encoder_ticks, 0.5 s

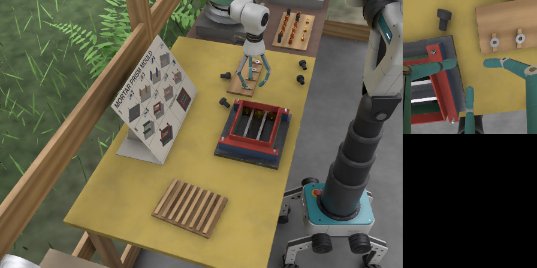R joints 70 58 -76 115 -101 91 21, 417 -200 114, 0 1 -100, -83 -56 0, 55, tips 0 -33 200, 29 16 200, -30 17 200. Torso joints 449. Base. Camera 536 1020 1166, 5 -67 -74, -100 -3 -4
2840,2703,1186,3352,895,3086,2290,55,0,-33,200,29,16,200,-30,17,200,449,0,0,2048

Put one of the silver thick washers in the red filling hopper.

2817,2817,1208,3343,915,3060,2313,24,0,-16,196,12,7,196,-13,7,196,449,0,0,2048
